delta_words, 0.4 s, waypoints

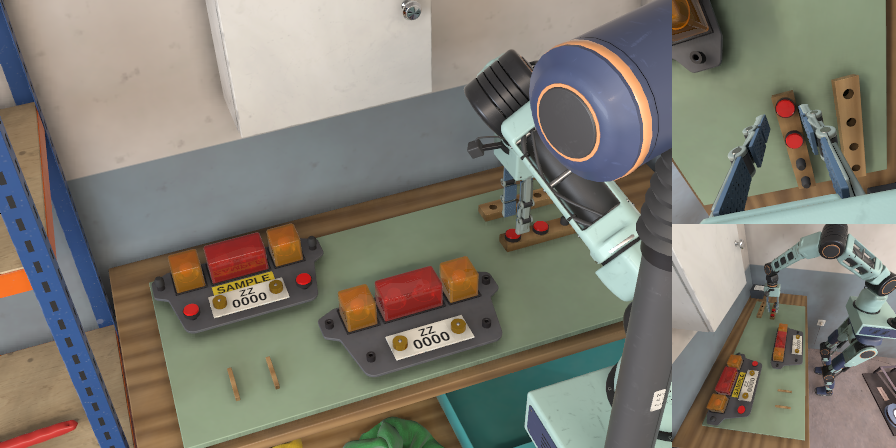R 259 1097 1294, 1 100 0, -30 0 95, 45. Base. Camera 1187, -5 64 76, 100 8 0

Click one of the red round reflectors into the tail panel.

R left 2 down 36 away 3 tipaway 0
